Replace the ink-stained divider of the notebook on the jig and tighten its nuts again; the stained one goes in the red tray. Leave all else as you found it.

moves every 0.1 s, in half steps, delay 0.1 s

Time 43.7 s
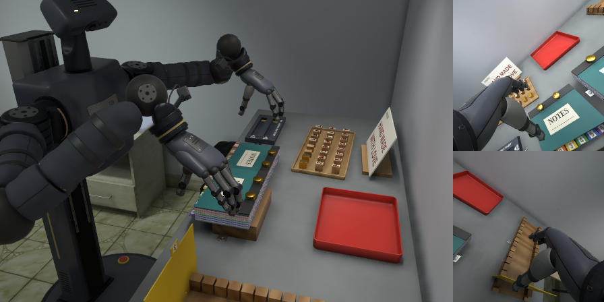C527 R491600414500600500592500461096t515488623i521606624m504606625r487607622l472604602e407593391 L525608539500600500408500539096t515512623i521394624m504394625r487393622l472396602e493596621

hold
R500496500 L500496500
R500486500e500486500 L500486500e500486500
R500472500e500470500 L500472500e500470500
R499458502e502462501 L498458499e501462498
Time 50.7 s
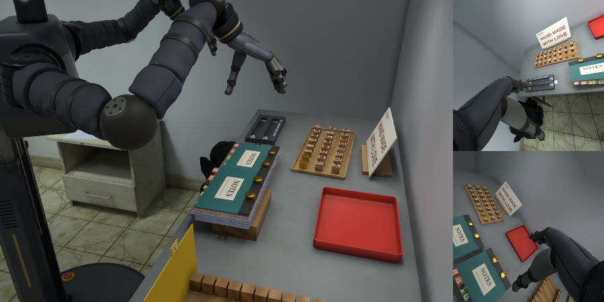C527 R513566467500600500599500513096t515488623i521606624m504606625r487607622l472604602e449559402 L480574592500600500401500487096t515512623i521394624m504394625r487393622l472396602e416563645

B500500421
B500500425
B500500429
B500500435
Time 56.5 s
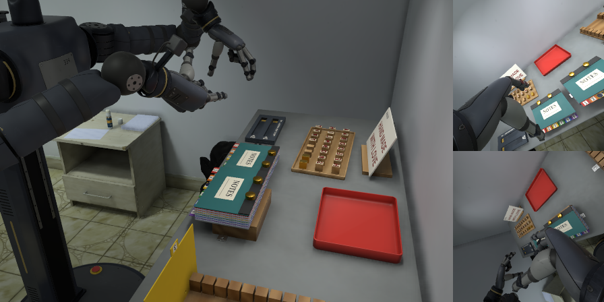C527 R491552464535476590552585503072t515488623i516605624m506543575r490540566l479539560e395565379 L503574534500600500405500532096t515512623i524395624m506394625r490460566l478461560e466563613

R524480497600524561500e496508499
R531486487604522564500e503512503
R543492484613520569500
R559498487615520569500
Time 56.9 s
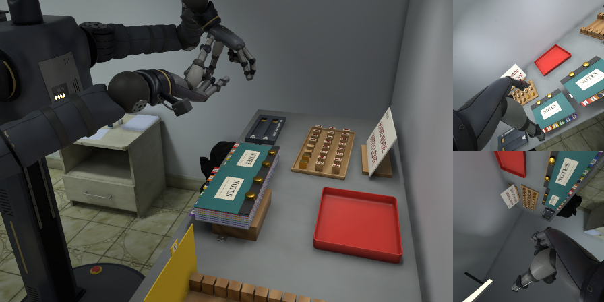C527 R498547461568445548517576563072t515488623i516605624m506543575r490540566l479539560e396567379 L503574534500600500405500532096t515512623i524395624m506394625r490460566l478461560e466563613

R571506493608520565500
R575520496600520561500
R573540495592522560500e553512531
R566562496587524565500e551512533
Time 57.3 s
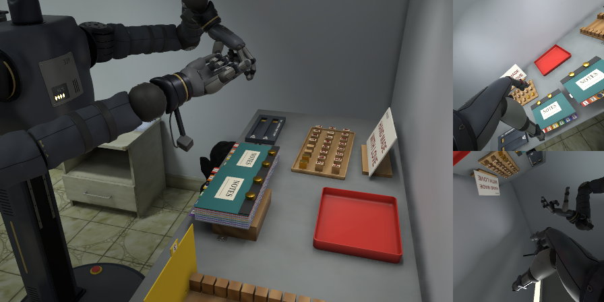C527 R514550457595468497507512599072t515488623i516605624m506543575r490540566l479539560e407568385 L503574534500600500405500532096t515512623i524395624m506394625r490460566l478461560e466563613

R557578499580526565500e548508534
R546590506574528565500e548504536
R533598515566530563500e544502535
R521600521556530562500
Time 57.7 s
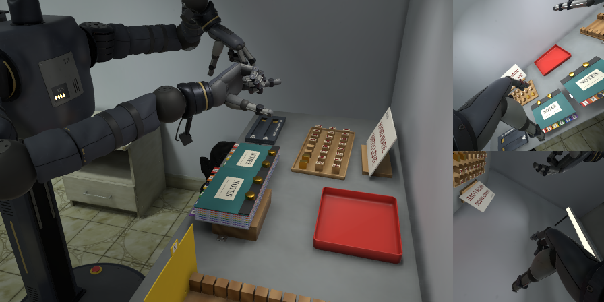C527 R526570457593525475533465588072t515488623i516605624m506543575r490540566l479539560e417570392 L503574534500600500405500532096t515512623i524395624m506394625r490460566l478461560e466563613

R510596528547528559500
R499590531539528556500e539498537
R488578526538530554500e532490531
R482560511541536550500e526488525
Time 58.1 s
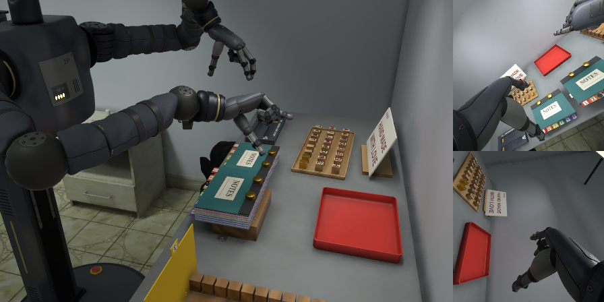C527 R527593462567570473567460563072t515488623i516605624m506543575r490540566l479539560e426569400 L503574534500600500405500532096t515512623i524395624m506394625r490460566l478461560e466563613

R476546497541544549500e519486519
R472534489539546544500e513486512
R473524487536546539500e510488509
R474520490530542532500e506490506
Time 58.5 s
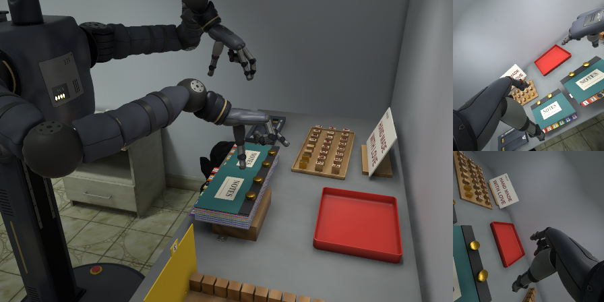C527 R520603462531594483593474526072t515488623i516605624m506543575r490540566l479539560e429567403 L503574534500600500405500532096t515512623i524395624m506394625r490460566l478461560e466563613

R473516494525536529500e506492506
R474510496519532525500e506490506
R478506497515528519500e506490506
R484504499512522516500e503492503
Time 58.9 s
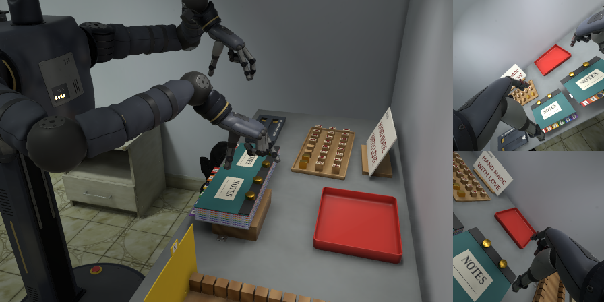C527 R513607461508600495600492497072t515488623i516605624m506543575r490540566l479539560e430565405 L503574534500600500405500532096t515512623i524395624m506394625r490460566l478461560e466563613

R488504498508514513500
R492502498504508508500
R496502499501504503500
hold
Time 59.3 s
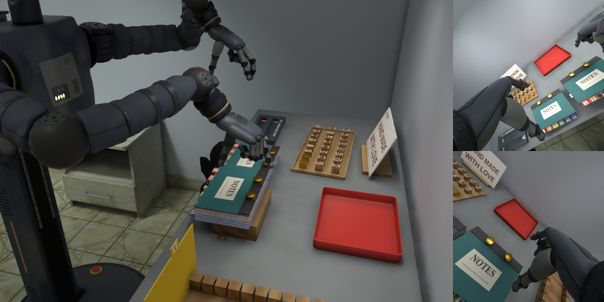C527 R511607461500600500599500487072t515488623i516605624m506543575r490540566l479539560e430565405 L503574534500600500405500532096t515512623i524395624m506394625r490460566l478461560e466563613

hold
L501504496499500497500t500499500i500501500m500501500
L508524482496500486500
L517548466492500472500t500497501i500502501m500503500
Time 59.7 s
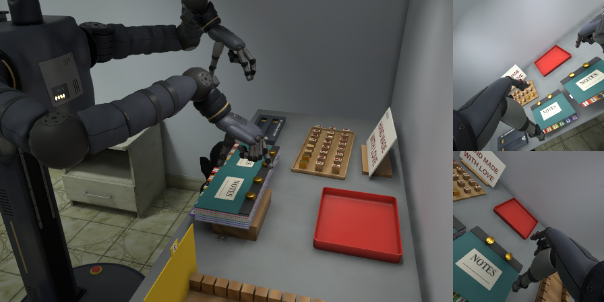C527 R511607461500600500599500487072t515488623i516605624m506543575r490540566l479539560e430565405 L503575533502600499405502532096t515512623i524395624m506394625r490460566l478461560e466563613

L522572450487498460500
L523584440483498453500t500496501i500503501m500504500
L514584435484500451500t500492502i500505501m500502500r500500499l501499499
L501578437484500451500t500497500i500502500m500503500r499500500
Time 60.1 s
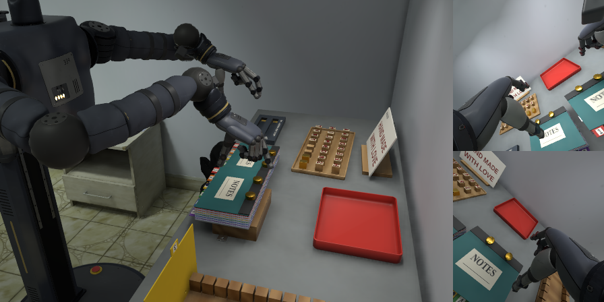C527 R511607461500600500599500487072t515488623i516605624m506543575r490540566l479539560e430565405 L509590522531594490410533530095t515508624i524398626m506398625r490460566l478461560e464573613

L479566445482500450500t500494501i500502500m500503500r500500499
L457552455483500448500t500502499i500499499m500501500r500500501
L440540464483500448500t500497500i500502500m500502500r501500500e471578478
L420534473484500449500t500483501i499509501m500509500r500500498l500500499e465576479
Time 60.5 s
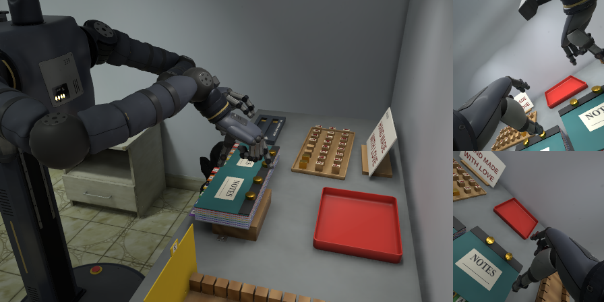C527 R511607461500600500599500487072t515488623i516605624m506543575r490540566l479539560e430565405 L502604510566572478432569523089t515504625i524400625m506400625r490460566l479460559e459594607

L410536480484498449500t500497500i500505500m500505500r499500500l500501500e463572476
L404546487483498448500t500488501i500507501m500507500r500500499e458572474
L405558489484498451500t500505499i501500499m500501500r500500501e452570472
L423570491487500460500t500496500i500502500m500505500e456560472
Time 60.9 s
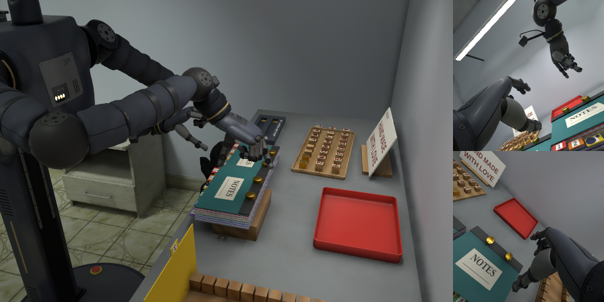C527 R511607461500600500599500487072t515488623i516605624m506543575r490540566l479539560e430565405 L483613506587541472461591512070t515493626i524408626m506408625r490460565l479461559e450610601

L448574492491500468500t501485499i499508500m500510499r500499498l500499498e467546473
L476572497495500477500t500499500i500502500m500503500r500500501l500499500e478532476
L496564499495500488500t501486498i500510500m500509499r500500498l500499499e487520481
L510556501497500495500t499508499i501500499m501498500r500500502l500500501
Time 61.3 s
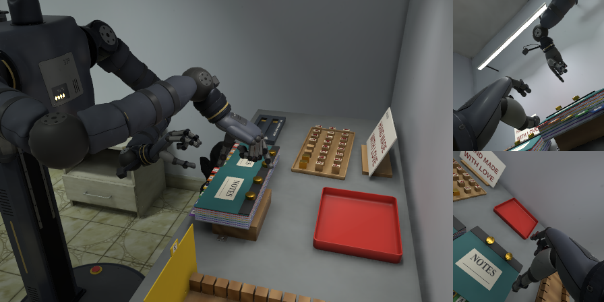C527 R511607461500600500599500487072t515488623i516605624m506543575r490540566l479539560e430565405 L476625505592524470477597507059t516487625i523412626m506414625r490460565l478461558e445616597

L514550502499500496500t499504499i500502499m501501500
L514544502t499508500
L512536502t500502500i500501500
L508526502500498500500
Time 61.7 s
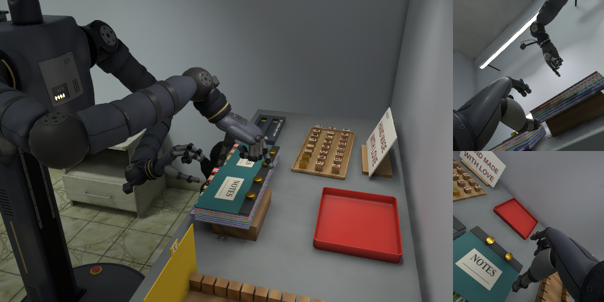C527 R511607461500600500599500487072t515488623i516605624m506543575r490540566l479539560e430565405 L478636505593521470480598506061t515491624i524415625m507415625r490460566l478461559e443619595

L504516501
L502506501
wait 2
Rt500501500i500499500 L500500500
R500502500500494500500t500504501i500496501m500500499r500500499l500500499
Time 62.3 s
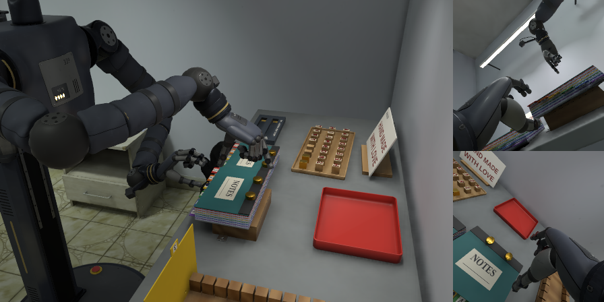C527 R511607461500600500599500487071t515488623i516605624m506543575r490540566l479539560e430565405 L479639505593521471480598506060t515491624i524416625m507415625r490460566l478461559e443620593

R501506503500486500500t500513503i500488503m500500497r500500498l500500498
R501510503500482500500t500502501i500498501m500500499r499500500l500499500
R501512503500478500500t500501500i500498500
R504514501500474500500t500498499r500500501l500500501
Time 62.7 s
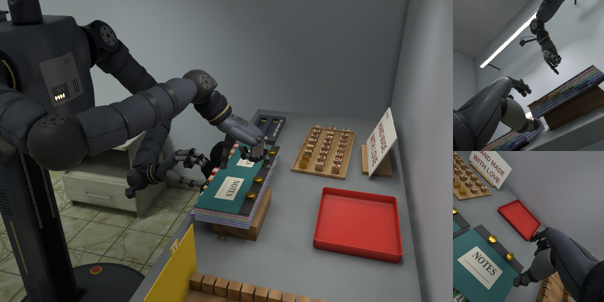C527 R511609462500600500600500497061t515494625i516599626m506543573r490540565l479539559e429566404 L479639505593521471480598506060t515491624i524416625m507415625r490460566l478461559e443620593

R503514503500474500500t500503500i499497500m500500501
R503514503500474500500
R503514503500474500500t500503499i500495500
R501514503500474500500t500504500
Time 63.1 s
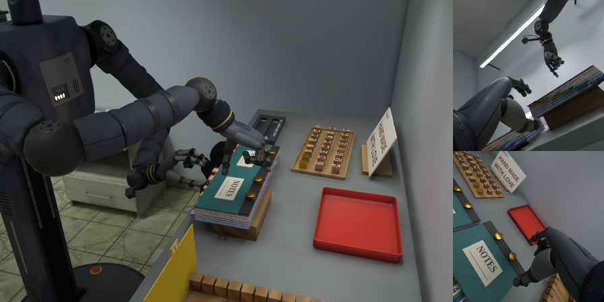C527 R512612462500600500599500514059t515496625i515597625m506543574r490540566l478539560e428568403 L479639505593521471480598506060t515491624i524416625m507415625r490460566l478461559e443620593

R501514503500474500500t500504500i500496500
R503514503500474500500i499500500e497500497
R503514503500474500500t500512501i500489501m500500499r500500499l501500499
R503512503500474500500t500502500i500497500m501500500r500501500l501500500
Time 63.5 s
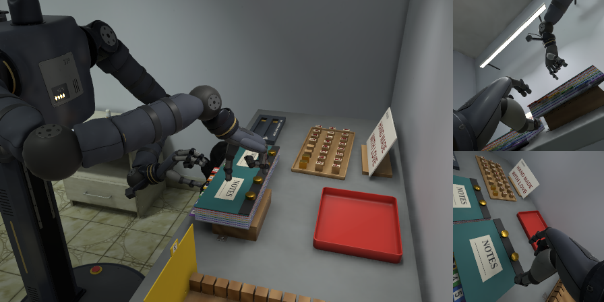C527 R512615463500600499594500534053t515500625i515593625m506543574r490540566l478539560e428569403 L479639505593521471480598506060t515491624i524416625m507415625r490460566l478461559e443620593

R501514503502474501500t499503500i500497500r500501500
R501514503502474501500t500500499i500499499m500500501r500500501
R503514503501474498500
R503514505501474498500t500503500i500496500
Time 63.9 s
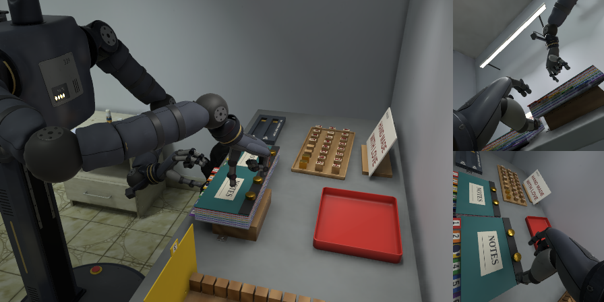C527 R513618463499600500586500551046t515505625i515588626m507543574r490541566l479539560e428571403 L479639505593521471480598506060t515491624i524416625m507415625r490460566l478461559e443620593

R503516503500474500500t500504500i500495500
R503514503500474500500t500505500i500495500
R503514503500474500500t500508500i500495500
R501514503500474500500t500504500i500495500
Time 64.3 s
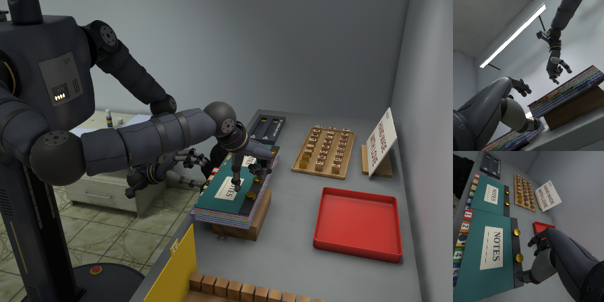C527 R514621464500600500572500569037t515510624i515581625m506543575r490540567l479539560e429574406 L479639505593521471480598506060t515491624i524416625m507415625r490460566l478461559e443620593

R501514503500474500500t500504500i500495500
R503512503500476500500t500503500i500496500
R501510503500480500500t500503500i500497500
R501508503500486500500t500504500
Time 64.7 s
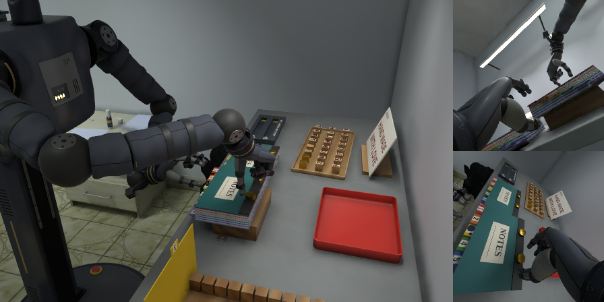C527 R514624465500600500558500581030t515515624i515576625m506543575r490540567l479539560e431576410 L479639505593521471480598506060t515491624i524416625m507415625r490460566l478461559e443620593

R500504500500490500500t500502500i500498500
R500502500t501513498i501486498m500500498r500500498l500500498
Rt500502500i500499500m500500499r500500499l499500500
Rt501510499i501492499m500500499r500500499l500500499
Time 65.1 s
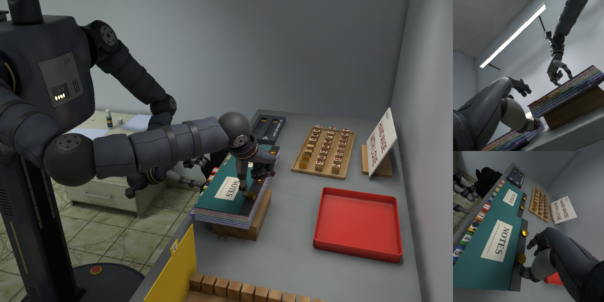C527 R514625465500600500553500585023t515519624i515572625m506543574r490540566l479539559e432577411 L479639505593521471480598506060t515491624i524416625m507415625r490460566l478461559e443620593

Rt499496501i499507501m500500501r500500501l500500501
hold
hold
R500510500
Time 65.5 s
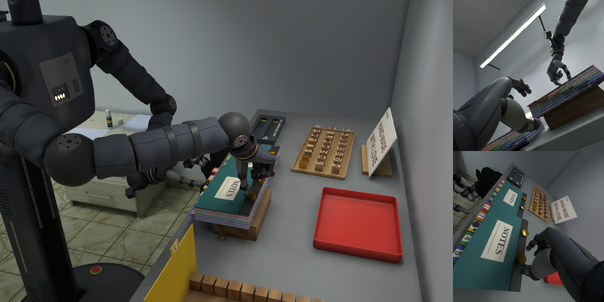C527 R514625465500600500554500584020t515522624i515572625m506543574r490540566l479539559e432577411 L479639505593521471480598506060t515491624i524416625m507415625r490460566l478461559e443620593

R498520499
R498520499
R501514498498500499500
R500508500
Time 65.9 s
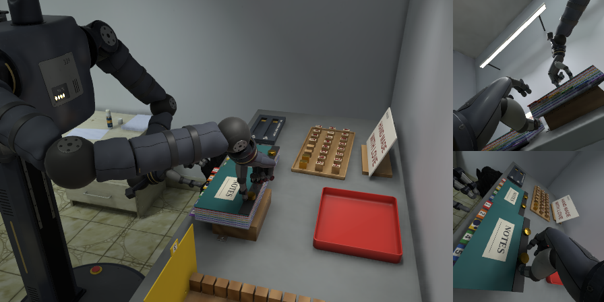C527 R514628465500600500554500584023t515520625i515574626m506543574r490540566l479539560e431579411 L479639505593521471480598506060t515491624i524416625m507415625r490460566l478461559e443620593

R500504500
hold
hold
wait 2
R500502500
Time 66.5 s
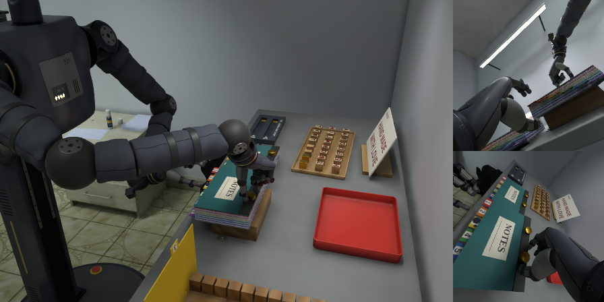C527 R514630465500600499554500584023t515520625i515574626m506543574r490540566l479539560e431579411 L479639505593521471480598506060t515491624i524416625m507415625r490460566l478461559e443620593

R500504500
R500506500
hold
R498504499
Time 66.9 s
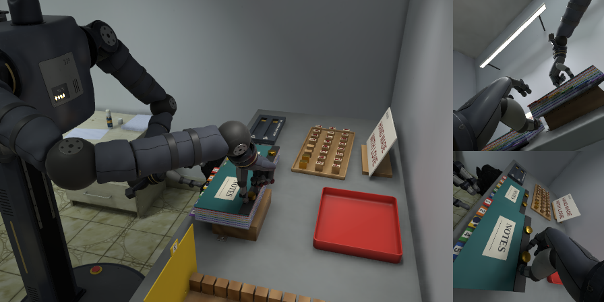C527 R514630465500600499554500584023t515520625i515574626m506543574r490540566l479539560e431579412 L479639505593521471480598506060t515491624i524416625m507415625r490460566l478461559e443620593

R498504499
R500506500
R500508500
hold
R500500500
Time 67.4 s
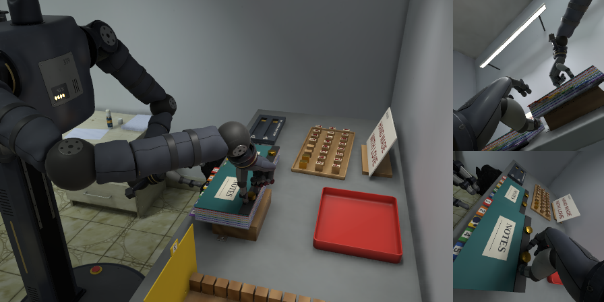C527 R514631465501600500554500584024t515520625i515574625m506543574r490540566l479539560e431580412 L479639505593521471480598506060t515491624i524416625m507415625r490460566l478461559e443620593

hold
hold
hold
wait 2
R499494497504512501500 L519502493
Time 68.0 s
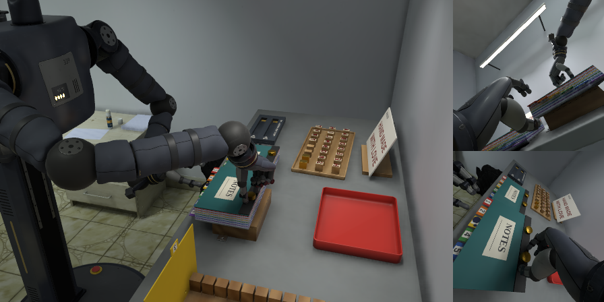C527 R514631465500600500554500584024t515520625i515574626m506543574r490540566l479539560e431580412 L479639505593521471480598506060t515491624i524416625m507415625r490460566l478461559e443620593

R499488497510528503500 L538504485
R499486496516542503500 L550504480
R499488496522550503500 L550504480
R498492493529560503500 L545502485
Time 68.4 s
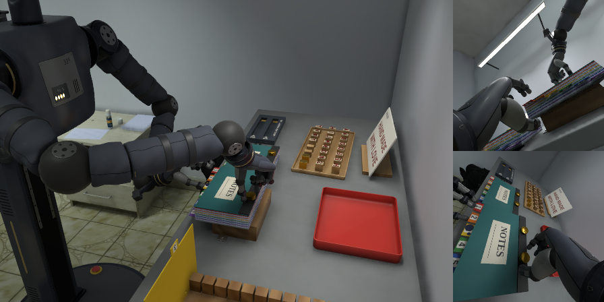C527 R514628464499600508572495570024t515520625i515574626m506543574r490540566l479539560e427581406 L488640502593521471480598506060t515491624i524416625m507415625r490460566l478461559e446620590

R498496493534566504500 L537500489t500498500i500502500m500503500
R497500495538570506500 L526498491t500491500i500505500m499504500r500500499
R497500497539570504500i500499500 L514500494t500497500i500503500m500503500r500500499
R495500496539570504500 Lt500491499i500505500m500504500
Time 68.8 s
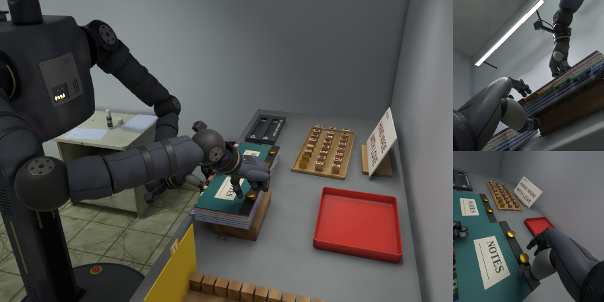C527 R514628464505596529594486531024t515520625i515574626m506543574r490540566l479539560e421584401 L494640500593521471480598506056t515489625i524418625m507417625r490460566l478461559e447619588

R495500496538570506500 Lt501478496i499512499m500512498r500500498l501500498
R497502497538572506500 Lt503462489i498521497m499520495r500500497
R499502497536570505500t500501500 Lt504458485i498521495m499520494l501499497
R497502497532562504500e480556529 Lt503468490i499513497m500511497r500500497
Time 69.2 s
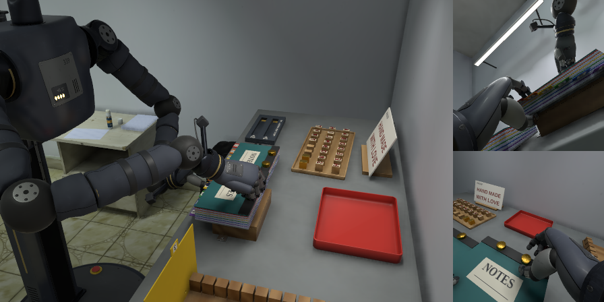C527 R513627464525583549595489470024t515520625i515573626m506543574r490540566l479539560e411599402 L495640500593521471480598506036t515479624i523427625m506427624r490459563l479461557e447619588

R496500499527552502500 Lt503472492i499513497m500511498r500500497l501500498
R498500499518538502500 Lt503468490i499515497m500513497l500500498
R499502502512524502500 Lt503470491i499514497m499512497r500500497l500500498
R500502500506512500500 Lt505457482i498521494m499518493l500500498
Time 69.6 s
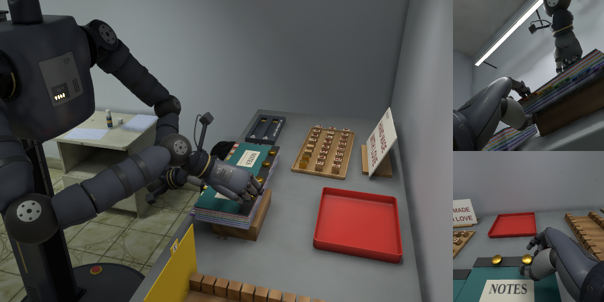C527 R514627464541575552579499439023t515520625i515573626m506543574r490540566l479539560e409607407 L495640500593521471480598506036t515479624i523428625m506428624r490459560l479460555e447619588

Lt505455481i498521494m499519493r500499497l500499498
Lt506453479i498524493m500521492l500499498
Lm500521493
Lt506456481i498522493m499519493r499499499l500499499
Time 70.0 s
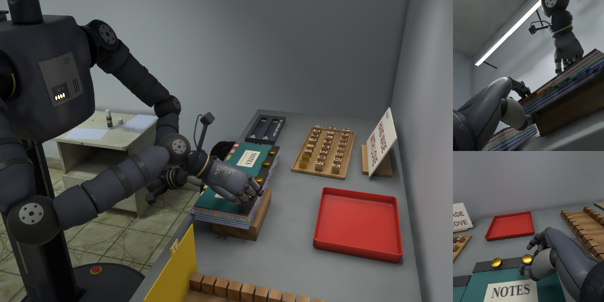C527 R513627464543574552577500436023t515520625i515573626m506543574r490540566l479539560e409607408 L495640500593520471480598506035t515479624i523429625m507429624r490459557l478459552e447619588

Lt505459484i498519495m499516495r499499499l500499499
Lt506450476i498524492m499521492
Lt507447473i498526491m499523491r500499499
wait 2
Lt507449474
Lt506452477i497524492m500521492
Lt506454480i497522493m500519493
